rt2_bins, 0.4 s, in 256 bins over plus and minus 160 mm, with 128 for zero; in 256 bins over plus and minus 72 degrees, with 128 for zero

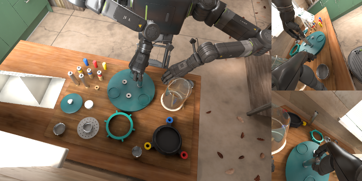R 435 -26 129, 0 -1 -100, 97 -25 0, 19, tips 14 29 125, 24 63 126, 5 64 125, -10 43 56, -22 41 51. L 356 147 63, 0 0 -100, -39 92 0, 96, tips 15 12 123, 21 -106 124, 4 -106 125, -13 -107 122, -28 -104 102. Base. Camera 828 25 755, -44 -8 -89, -21 98 1

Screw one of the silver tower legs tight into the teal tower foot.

0 128 128 128 128 128 128 148 128 116 128 128 139 127 128 138 128 128 127 131 128 127 130 128 128 128 128 128 128 0 128 128 128 128 128 128 128 128 128 128 128 128 128 128 128 128 128 128
